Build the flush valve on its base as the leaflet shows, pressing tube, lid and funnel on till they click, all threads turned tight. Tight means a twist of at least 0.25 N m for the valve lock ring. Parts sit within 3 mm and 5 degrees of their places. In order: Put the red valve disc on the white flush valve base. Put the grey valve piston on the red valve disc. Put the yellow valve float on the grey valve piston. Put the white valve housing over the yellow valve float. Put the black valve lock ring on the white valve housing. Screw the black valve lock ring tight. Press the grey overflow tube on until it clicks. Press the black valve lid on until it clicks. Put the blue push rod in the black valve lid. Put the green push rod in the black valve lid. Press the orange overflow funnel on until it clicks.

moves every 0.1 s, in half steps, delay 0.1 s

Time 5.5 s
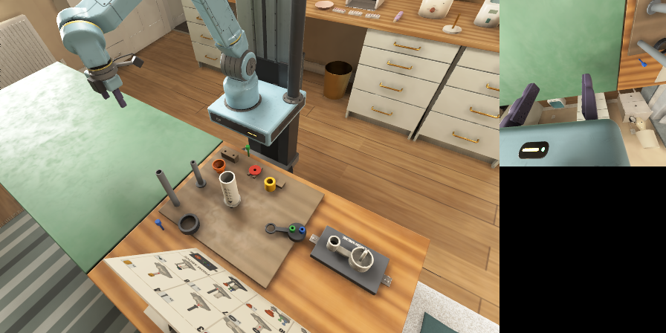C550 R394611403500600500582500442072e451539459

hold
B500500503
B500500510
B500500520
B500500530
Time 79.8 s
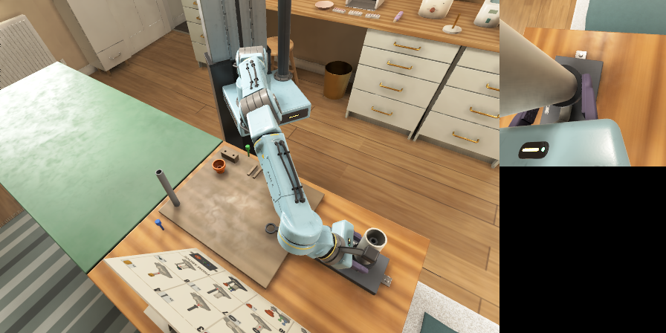C550 R550662300576561478472500404059e494613389

R500500498500502498500
R498500500500510498490
R494500501500522500500
R492500502500536500500
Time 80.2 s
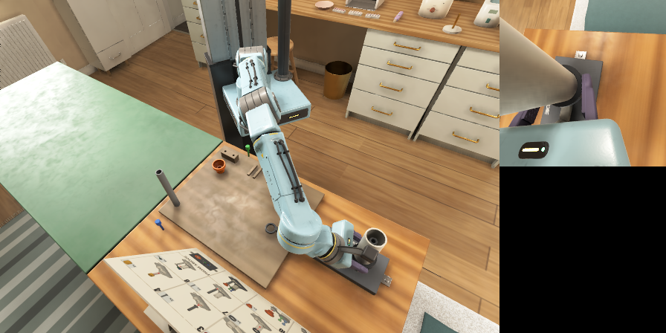C550 R550662300576561477471500404058e493610390

R488502503500546500500
R489502505500552502500
R487502507502554501500
R488502509502554500500
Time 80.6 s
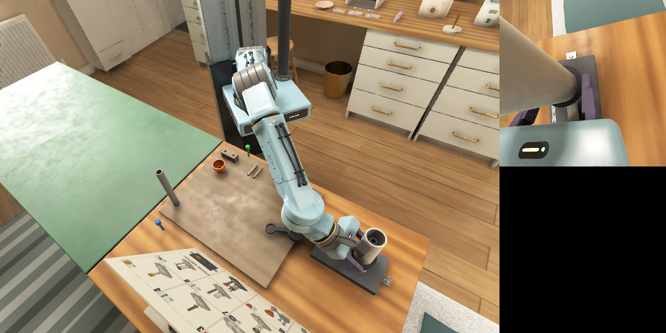C550 R548662301564560452440500420058e491595394

R490502509500552500500
R490504511502548501500e481488507
R491504513502550501500e506486507
R491502515502560500500e538482511
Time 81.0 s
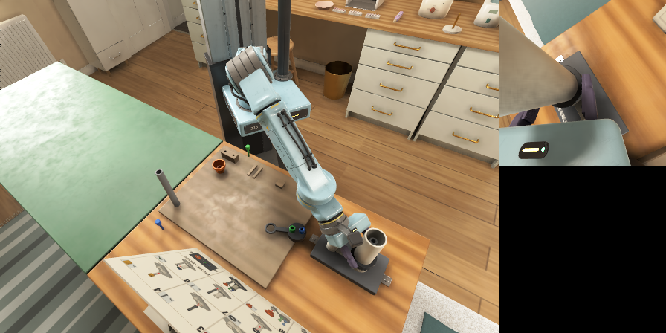C550 R545662302540561431413500450058e488588397

R494502518500564500500
R496502517500566500500
R499504519502566500500
R501504518501566498500
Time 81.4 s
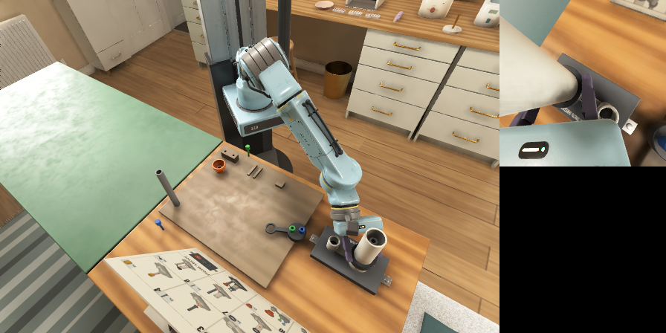C550 R544662306503561420400500496058e500585400

R502504518501566498500
R504504517502568500500e574544500
R506504517500564500500e569556497
R508504515500560498500
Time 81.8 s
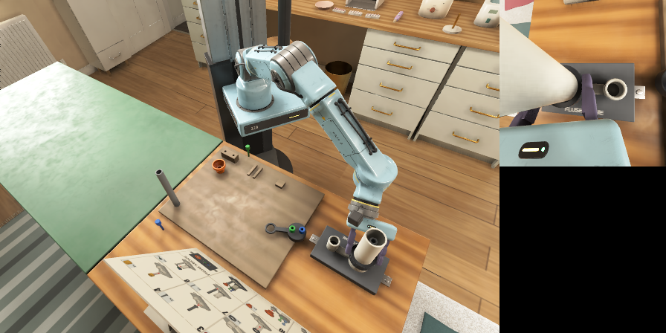C550 R544662309463561430411499547058e518591401

R510504514500554498500
R509504510500540498500
R508504506500524498500
R505504505500510498500
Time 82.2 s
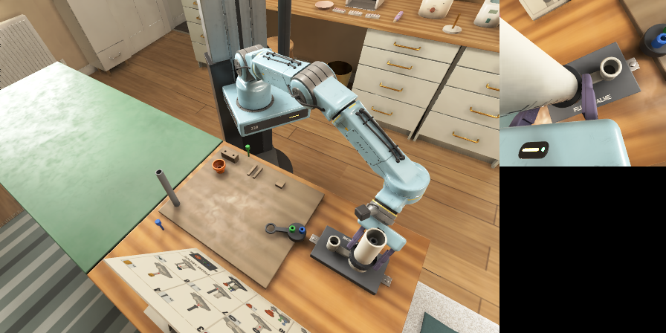C550 R545662312438560449436500577058e531605401

hold
hold
R502504501500500498514
hold
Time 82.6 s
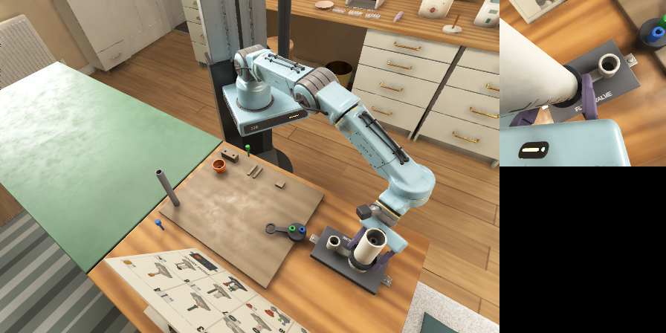C550 R545662312436561452440500580058e532608401

hold
R501498498500500500500
R500500498500498500500
R494500501500488500500
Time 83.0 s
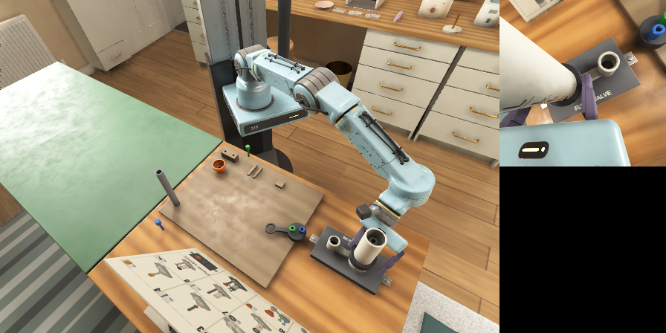C550 R546663313436561453440500580072e533608401

R489498499498476500500
R488496493498460500500
R488500486498446500500e434432500
R489498482498434500500e419434500
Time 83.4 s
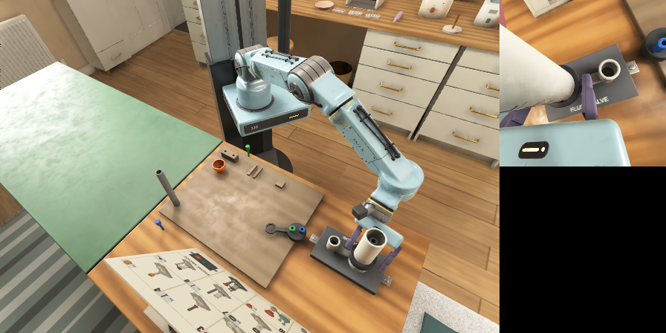C550 R544663312443560444430500572072e526598401

R494500477498422500500e413442499
R498500476498418500500e408458496
R500500475500418500500e403476491
R504500474500416500500e400494486
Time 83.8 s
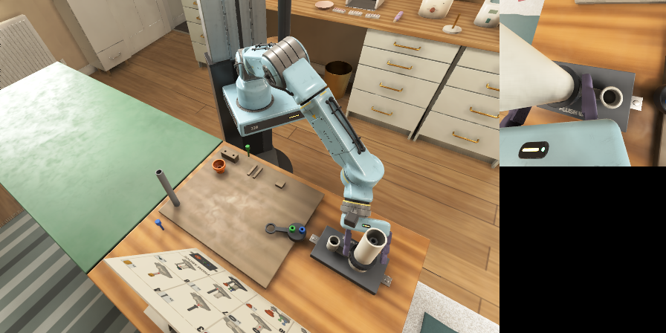C550 R542663308484559421402500519072e508586401

R506500476500418500500e403514483
R506502482502432500500e417528482
R506500484500444498500e445528485
R508498483500450498500
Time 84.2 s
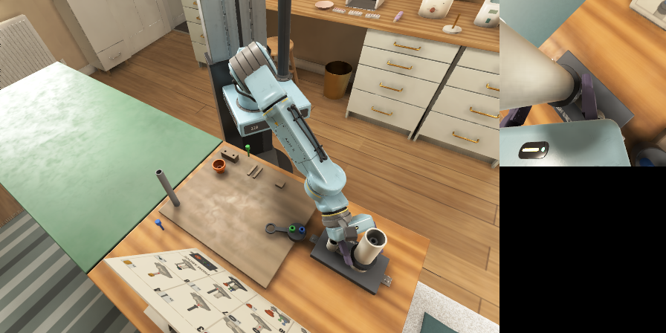C550 R544663303530560426407499462072e489587398

R511500485500450500500e511516493
R513498486498450499500e516526488
R512498489500448498500e512540483
R513500493500448500500
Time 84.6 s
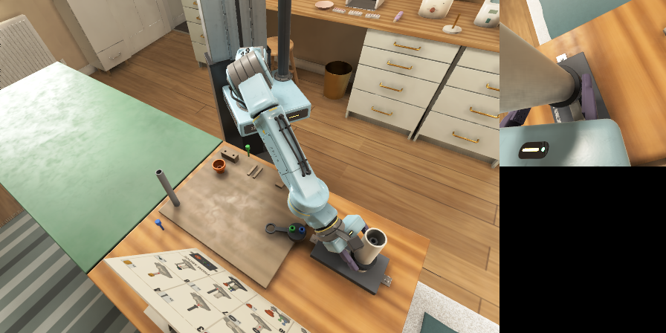C550 R546662301556559442428500430072e489592396

R516500496500450500500
R516500496500452500500
R513502501500460500500
R509502504500472500479
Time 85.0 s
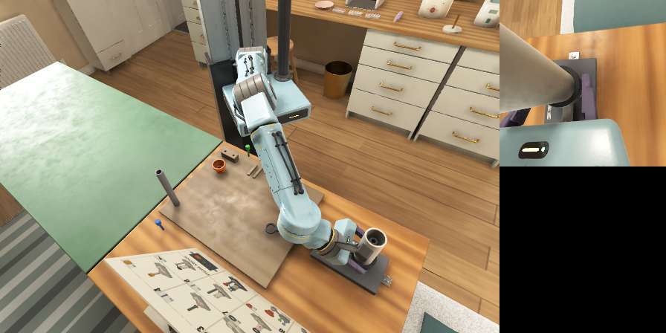C550 R549662299574560468460500408072e491605391

R505500503500484500500
hold
hold
hold
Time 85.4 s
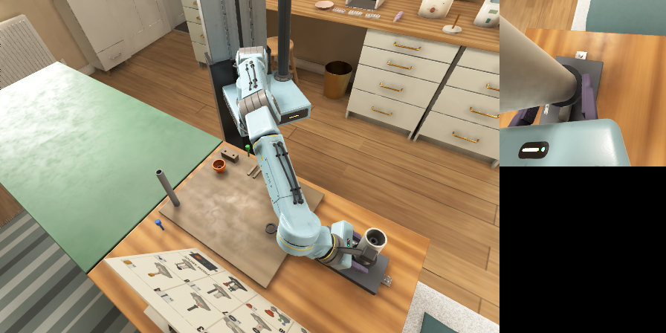C550 R550663300577560478473500404059e493613389

hold
R500500498500502500490
R498500500500510500500
R496502501500520498500
